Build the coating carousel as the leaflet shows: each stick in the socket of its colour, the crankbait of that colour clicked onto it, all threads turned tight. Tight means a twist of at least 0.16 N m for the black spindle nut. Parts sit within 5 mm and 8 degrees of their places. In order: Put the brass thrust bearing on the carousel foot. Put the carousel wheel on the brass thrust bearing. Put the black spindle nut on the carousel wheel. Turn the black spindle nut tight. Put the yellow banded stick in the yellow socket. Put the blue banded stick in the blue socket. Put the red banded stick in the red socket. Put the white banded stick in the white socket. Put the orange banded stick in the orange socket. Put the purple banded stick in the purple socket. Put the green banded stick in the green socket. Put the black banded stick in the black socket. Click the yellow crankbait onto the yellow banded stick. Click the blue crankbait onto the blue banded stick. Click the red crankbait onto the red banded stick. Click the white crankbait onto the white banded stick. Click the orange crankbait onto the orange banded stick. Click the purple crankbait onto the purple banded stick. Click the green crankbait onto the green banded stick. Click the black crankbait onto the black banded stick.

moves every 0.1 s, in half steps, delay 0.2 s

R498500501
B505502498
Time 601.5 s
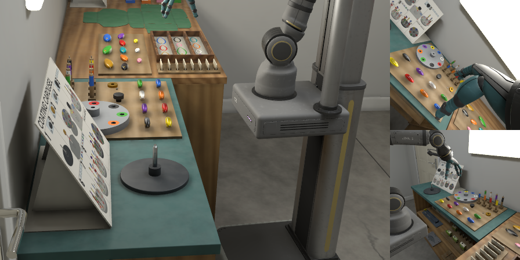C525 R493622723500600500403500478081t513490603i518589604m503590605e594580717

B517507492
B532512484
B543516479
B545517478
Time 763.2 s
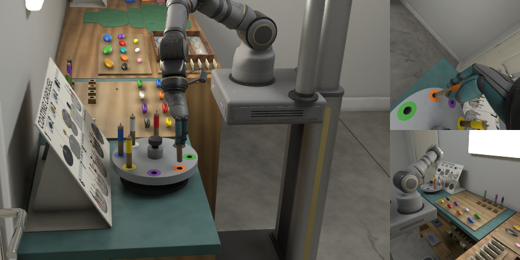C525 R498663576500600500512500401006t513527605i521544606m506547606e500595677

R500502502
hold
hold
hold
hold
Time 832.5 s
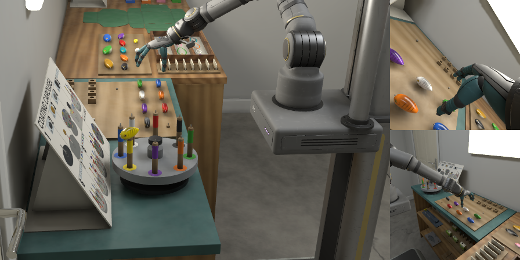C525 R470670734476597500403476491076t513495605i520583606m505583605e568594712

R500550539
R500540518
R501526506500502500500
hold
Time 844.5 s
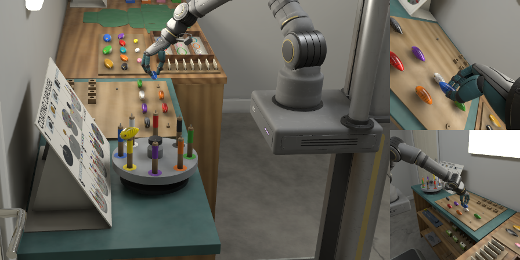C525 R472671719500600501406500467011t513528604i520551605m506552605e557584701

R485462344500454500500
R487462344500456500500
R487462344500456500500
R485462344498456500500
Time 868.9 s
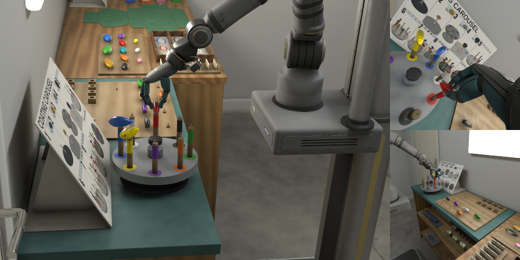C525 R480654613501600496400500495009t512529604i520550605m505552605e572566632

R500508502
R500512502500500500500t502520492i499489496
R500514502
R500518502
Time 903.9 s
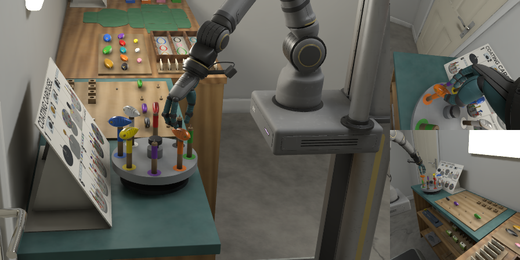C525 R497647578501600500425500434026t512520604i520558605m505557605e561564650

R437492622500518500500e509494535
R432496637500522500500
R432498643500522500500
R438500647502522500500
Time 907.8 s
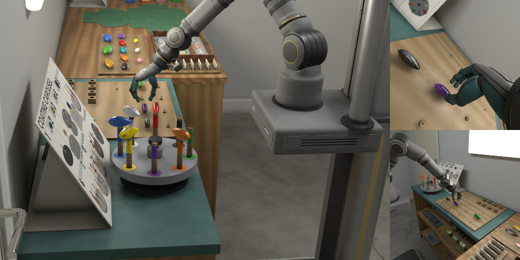C525 R467683690500600500401500484025t512521604i520559605m505558605e550583695

hold
hold
Rt500502500i500498500m500498500
Rt500504500i500496500m500496500
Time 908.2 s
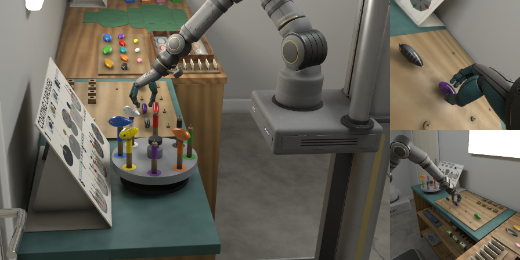C525 R467687690500600500401500485025t512521604i520559605m505558605e548585696

Ri500496500
Rt500504500i500495500m500496500
Rt500503500i500495500m500496500
Rt500503500i500495500m500496500
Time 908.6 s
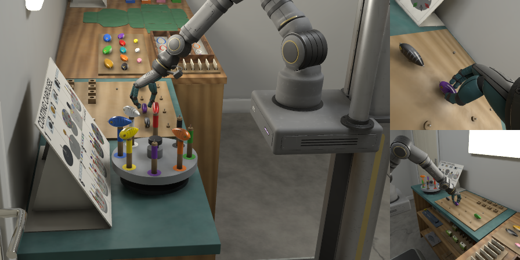C525 R467687690500600500401500485018t512524604i520555605m505554605e548585696

Rt500503500i500495500m500496500
Rt500499500i501500500m500496500
Rt500501500i500499500m500501500
Rt501505499i500497499m500499499
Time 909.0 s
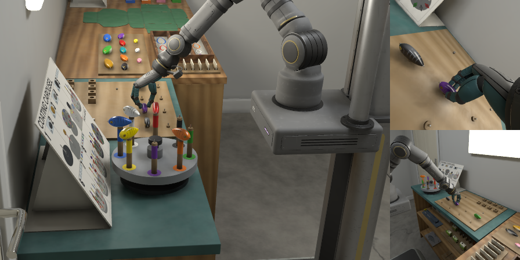C525 R467687690500600500401500485013t512525605i520551606m505550605e548585696

Rm500500499
Rt501506499m500498499
hold
hold
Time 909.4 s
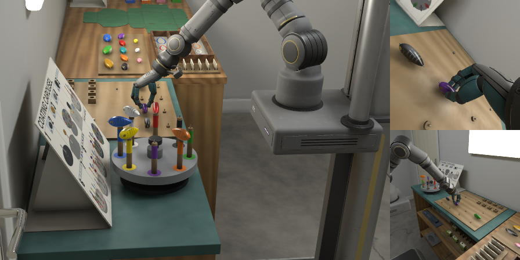C525 R467687690500600500401500485012t513526604i520551606m505550605e548585696

R500492500
R498480500
R499458496
R498440487
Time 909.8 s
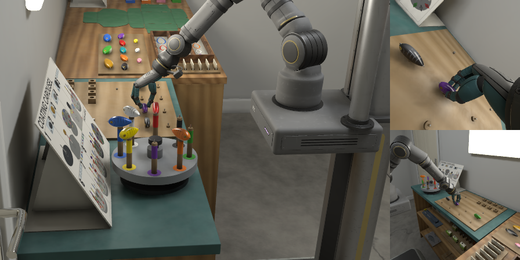C525 R467687690500600500401500485011t513526605i521551606m505550605e548584695

R495430464
R490428437500502500500
R488428406
R487430383500504500500
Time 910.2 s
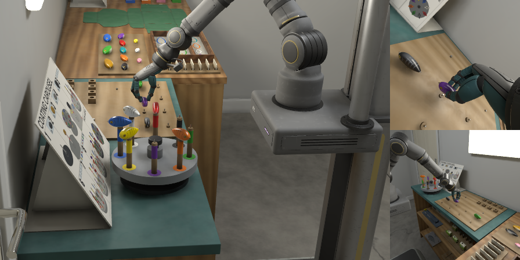C525 R467678687499600500401499485011t513526605i521551606m505550605e551578690

R489428371
R491428363498504500500
R495426362
R497426363498504500500
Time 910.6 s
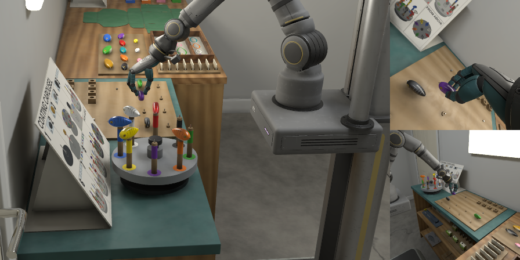C525 R465668670500600500401500486011t513526605i521551606m505550605e551570674

R499424363500504500500
R503424362
R508424361500504500500
R512426362
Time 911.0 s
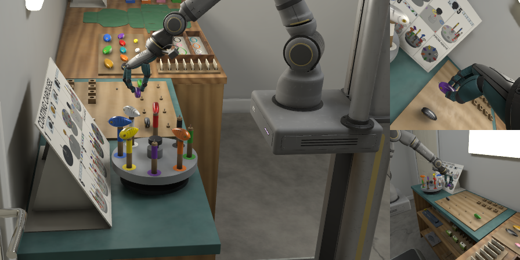C525 R464657649500600500401500488011t513526605i521551606m505550605e556566658

R514430362500504500500
R518434361500504500500
R523450358500504500500i499496499
R527468355500504500500
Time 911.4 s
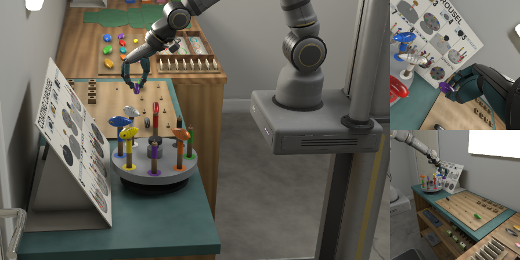C525 R466646628500600500401500490011t513526605i521551606m505550605e560564651

R532486351500504500500
R534496350500504500500
R540504351500504500500
R544508352500504500500
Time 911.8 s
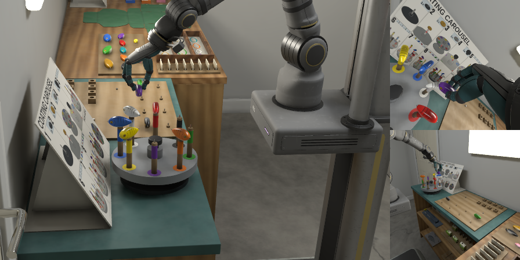C525 R470641606500600500400500492011t513526605i520550606m505550605e560565644

R547512357
R548516365500504502500
R543524386
R534534413
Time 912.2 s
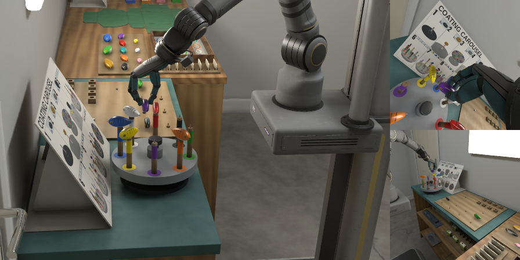C525 R476642586500600501400501494011t513526605i520550606m505550605e559568637

R523542446498502500500e486524467
R512546472e486518479
R504536489
hold
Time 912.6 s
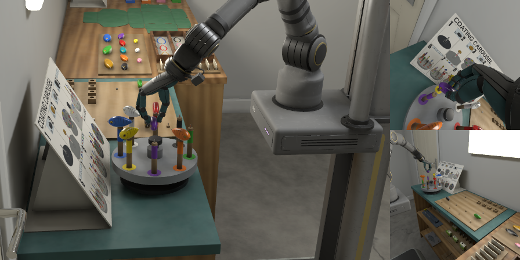C525 R482646571500600501400500495011t513526605i520550606m505550605e557572629

hold
R500502502
hold
hold
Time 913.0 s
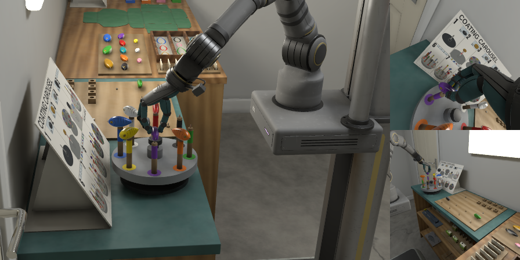C525 R482651569500600500400500496011t513526605i520550606m505550605e556573628

hold
hold
R499498504
R499498506
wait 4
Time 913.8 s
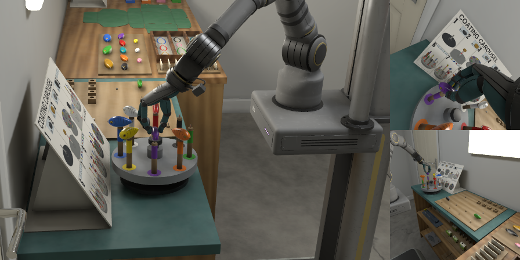C525 R482651569500600500400500496011t513526605i520550606m505550605e556573628

R500500502500506500500
R500502502498514498500
R499506504496518497500
R499508504
R499508504
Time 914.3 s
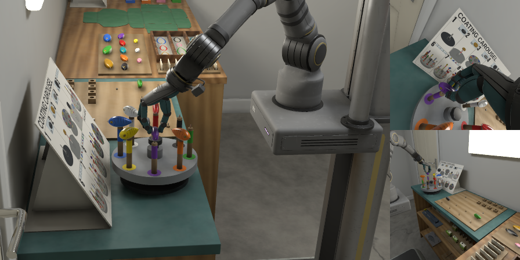C525 R482651569501600500400501501011t513526605i520550606m505550605e556574627

R500508502
R500510502
R500510502
R500508502
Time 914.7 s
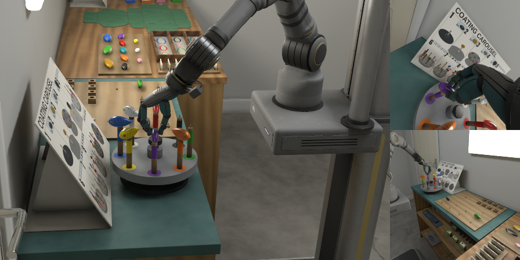C525 R482652570501600499400501504011t513526605i520550606m505550605e555574627

hold
hold
hold
hold
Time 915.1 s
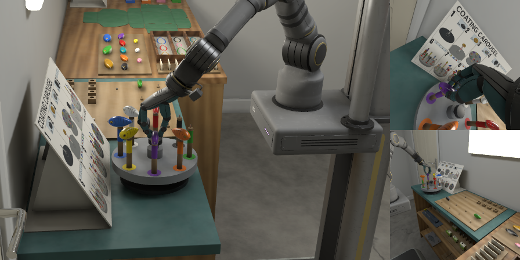C525 R482654569501600499400501504011t513526605i520550606m505550605e555574626

R500500502t502510497i499494498m500497500
R500500500t503517494i498491497m500494498
R500502500t503522491i498488495m499491496
R500504500
R500506502i498488495m499490495
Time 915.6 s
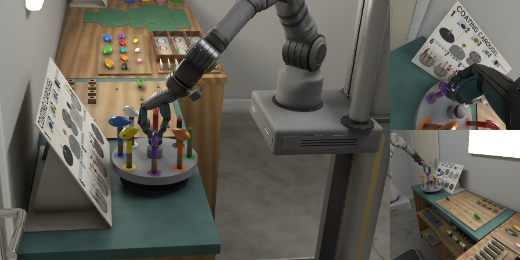C525 R482654569501600499400501504009t513528604i520550605m506550605e555574626

R500508502
R500510502
R500514502
R500518502
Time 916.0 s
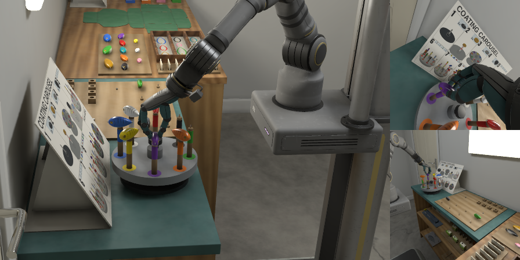C525 R483654569501600499400501504008t512528604i521549605m505550605e555575626

R499522504
R499524504
R499528504
hold
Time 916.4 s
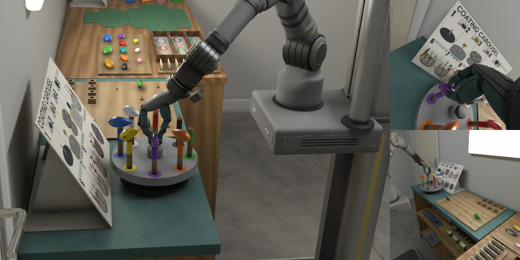C525 R482655569500600498400501504009t512528604i521549605m505550604e555575625

hold
hold
hold
hold
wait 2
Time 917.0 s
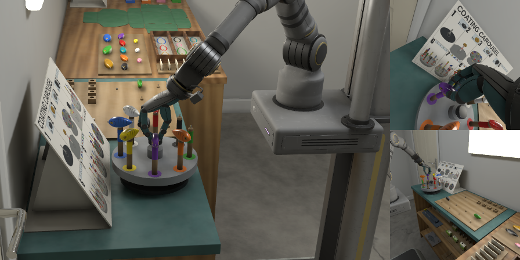C525 R483655569500600498400500504009t512527604i521549605m505549604e555575625

hold
R499512504
R499500504t502517494i498492497m500492497
R499496504t502514496i498493498m500494498
R498494502t501509498i499495499m500496499
R498492502500502500500t500503499i500498499m500498499
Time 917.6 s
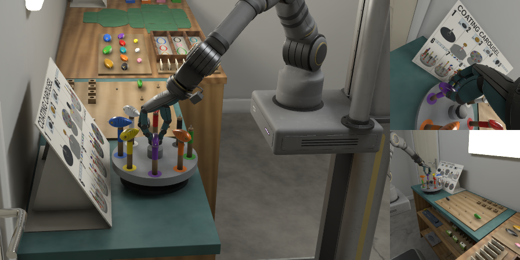C525 R483655569501600498400501504009t512527604i521549605m505550605e555575626

R500492502500504500500t500499500i500500499m500500499
Rt500499500i500501500m500501500
R500496502t500498500i500502500m499502500
Rt500498500i500503500m499503500
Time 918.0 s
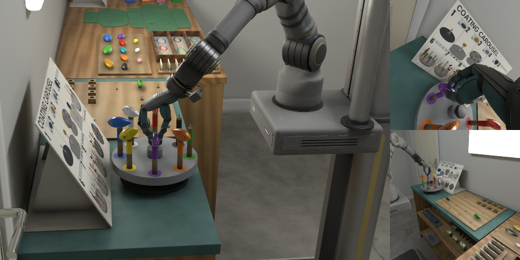C525 R483654569501600499400501505012t512525604i521550605m506550604e555575626

R498494502
R500480502t501496500i500506500m500505500
R499462504i499506500m501505500
R496446511
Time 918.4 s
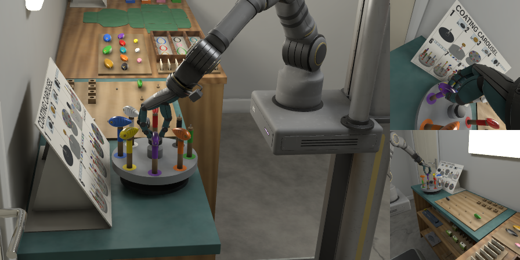C525 R483654569501600499400501506016t512524604i521552605m505553604e555574626

R491442525
R483454554500498500500
R474470580
R465484611500496500500
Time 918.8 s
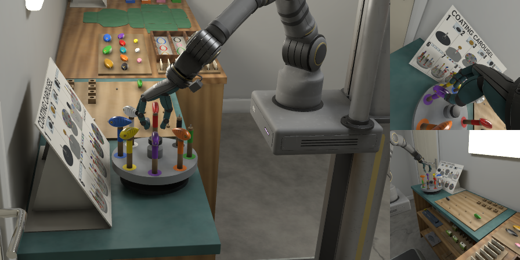C525 R482646571501600498400501506024t512521604i520558605m506557605e557572629

R459492631500496500500
R457496642500494500500
R458498649
R459500651502494500500
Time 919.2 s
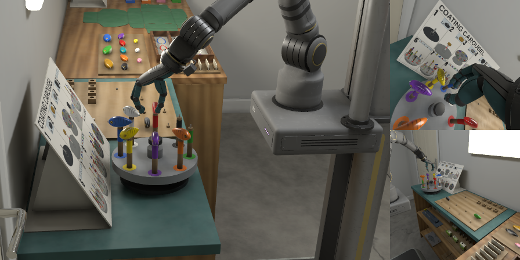C525 R478644584501600498400501504024t512521604i520558605m506557605e558568636

R461502653
R463510654502494500500
R465518652
R468526651500494500500
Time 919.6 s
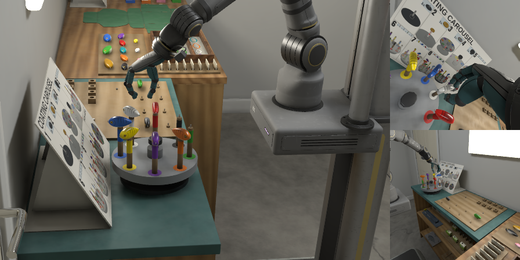C525 R471644609501600499400501501024t512521604i520558605m506557605e561565646

R470532651
R471534651500496500500
R473534652502496500500
R475534652502494502500
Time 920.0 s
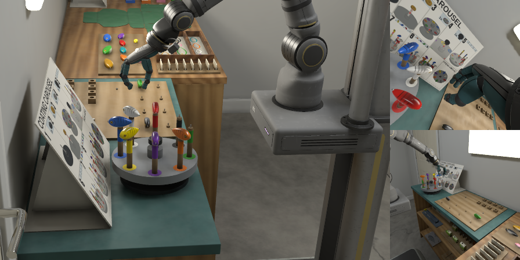C525 R466648632501600499400501498024t512521604i520558605m506557605e559565652

R478534651
R479534653500494502500
R481536653500494500500
R483536654500494500500
